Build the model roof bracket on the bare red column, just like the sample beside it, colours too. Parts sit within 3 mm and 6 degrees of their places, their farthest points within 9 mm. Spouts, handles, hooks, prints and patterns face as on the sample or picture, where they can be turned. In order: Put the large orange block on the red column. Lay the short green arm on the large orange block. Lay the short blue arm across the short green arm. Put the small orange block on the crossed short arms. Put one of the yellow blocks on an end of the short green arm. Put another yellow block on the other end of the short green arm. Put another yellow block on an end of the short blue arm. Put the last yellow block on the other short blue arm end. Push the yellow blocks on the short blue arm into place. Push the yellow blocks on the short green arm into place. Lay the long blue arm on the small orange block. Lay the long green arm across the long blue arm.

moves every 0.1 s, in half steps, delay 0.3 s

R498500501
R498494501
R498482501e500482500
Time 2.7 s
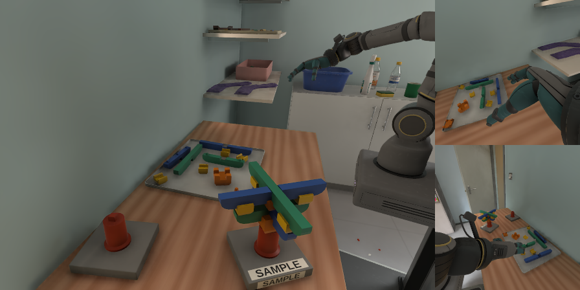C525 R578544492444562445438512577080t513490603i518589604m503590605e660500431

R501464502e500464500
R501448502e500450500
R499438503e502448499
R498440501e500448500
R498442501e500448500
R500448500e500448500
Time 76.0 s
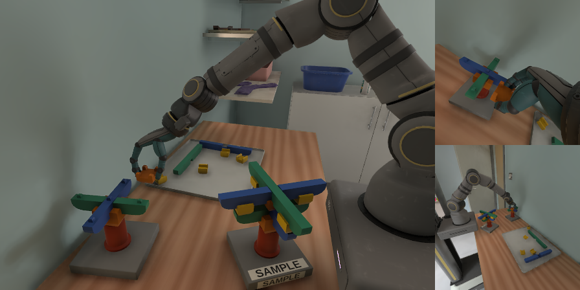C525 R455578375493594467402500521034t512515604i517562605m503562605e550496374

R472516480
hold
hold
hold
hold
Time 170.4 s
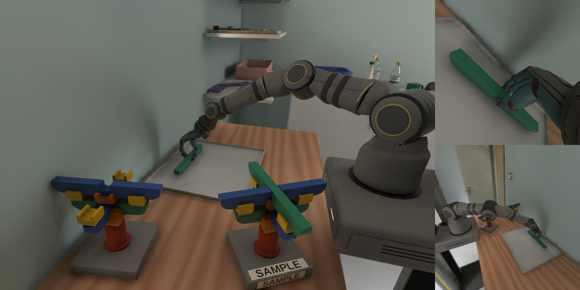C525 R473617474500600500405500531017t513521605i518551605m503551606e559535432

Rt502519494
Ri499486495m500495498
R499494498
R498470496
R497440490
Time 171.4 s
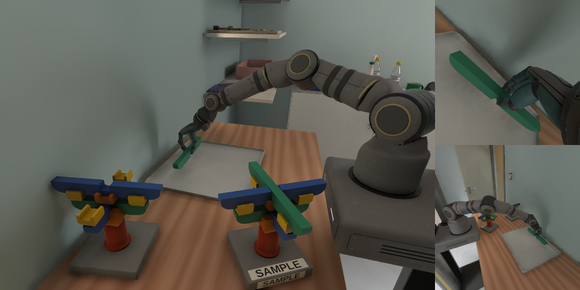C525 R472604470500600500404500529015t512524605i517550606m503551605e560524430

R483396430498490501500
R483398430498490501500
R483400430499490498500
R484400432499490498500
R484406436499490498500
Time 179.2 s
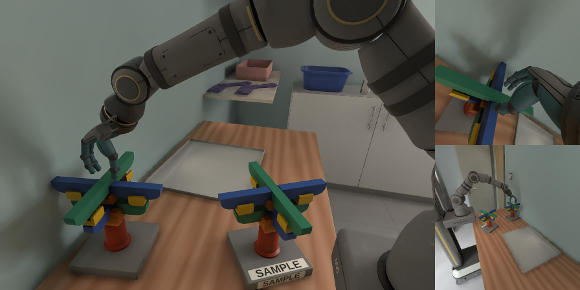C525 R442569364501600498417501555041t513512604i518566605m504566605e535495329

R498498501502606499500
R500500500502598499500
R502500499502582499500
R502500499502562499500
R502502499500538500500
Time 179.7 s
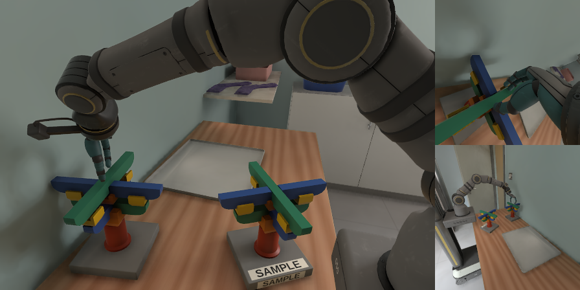C525 R441569365499600499482501598040t513513604i518566605m504566605e523505317

hold
R501500502
hold
hold
hold
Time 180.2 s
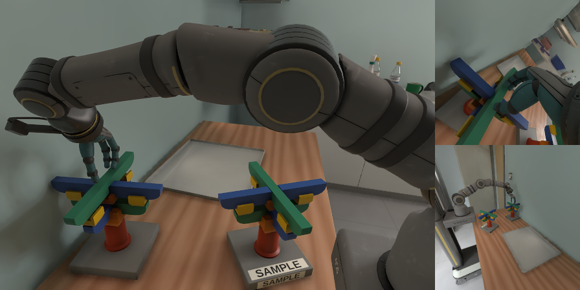C525 R441569364499600499511501599040t513513604i518566605m504566605e517514317

hold
R501510502501502497500
R501518502501506497500
R502524504
R501522502
R501522502
R500522500500498500500i500499500
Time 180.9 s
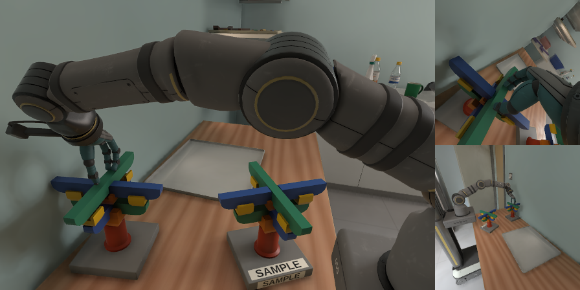C525 R441571364500600500513500599041t513513604i518566605m504566605e516516317

R501520502t499501500
R501520502i499499500
R500522500
hold
hold
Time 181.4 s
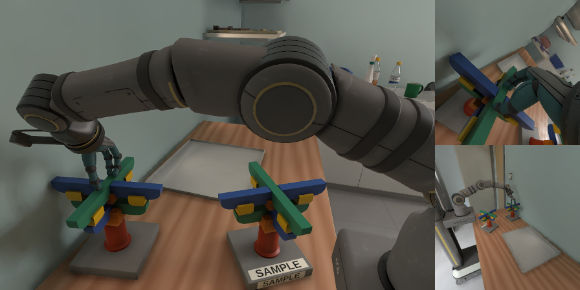C525 R442574365500600500513500599041t513512604i518566605m504566605e516516317

Rm500500501
Rt499502501
Rm499500501
hold
Rt498502500
Ri501499501m500501501
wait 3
R500512500
R500496500i501499500
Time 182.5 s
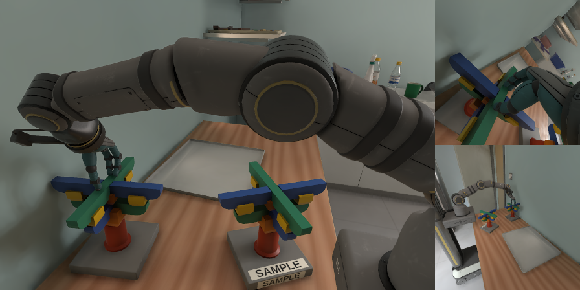C525 R442574365499600500513500599040t513513605i517566606m504566605e516516317

R501468502497498499500
R504438500499498503500t499499499i500501499m500503500
R523418497501500515500t501492500i500508500m500508500e543420492
R541422493504500527500t501486500i499514500m500512500
R556440488505500538500t501486500i500513500m500512499
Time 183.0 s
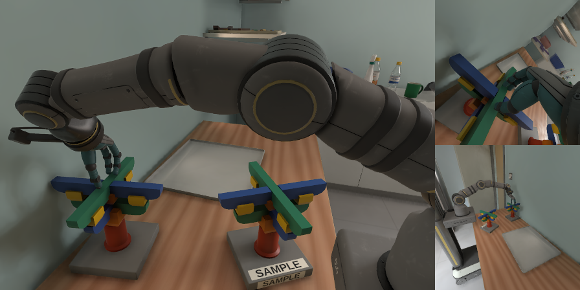C525 R442569365500600500512500599039t511514605i518565606m503567606e517514317

R563454487505500542500
R564466489502500541500
R562472490503500538500m500501500
R551478490503500532500
R539484492503500523500
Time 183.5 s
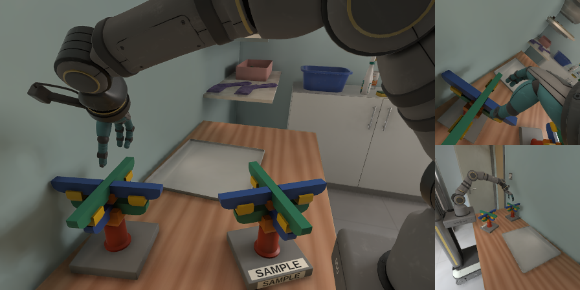C525 R452556362473596503512500599069t513499604i518580606m503581605e536491311

R522492496500500513500
hold
hold
hold
hold
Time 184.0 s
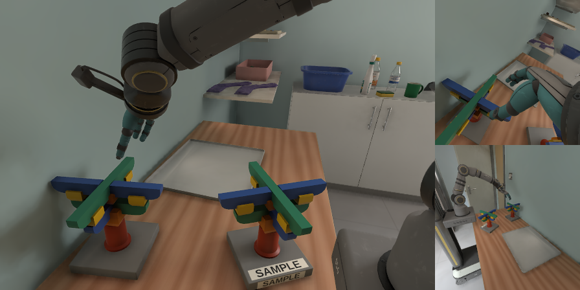C525 R459552361457590505512501599069t513498604i518580606m503581605e548483309

hold
hold
hold
hold
hold
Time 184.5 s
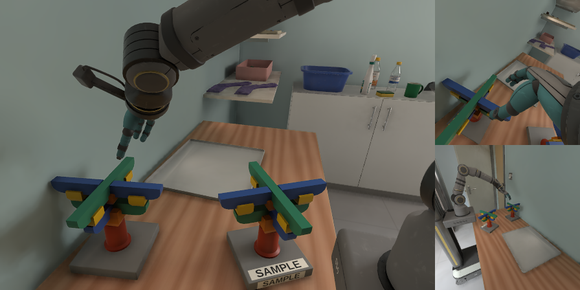C525 R459552361457590505512501599069t513498604i518580606m503581605e548483309

hold
hold
hold
hold
hold
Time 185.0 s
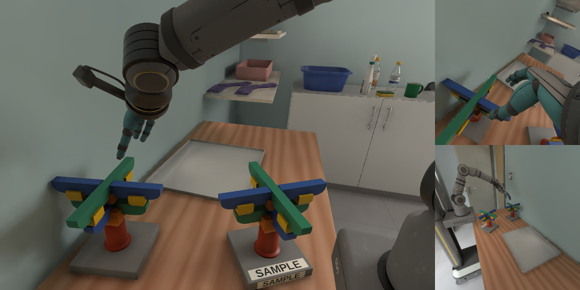C525 R459552361457590505512501599069t513498604i518580606m503581605e548483309

done
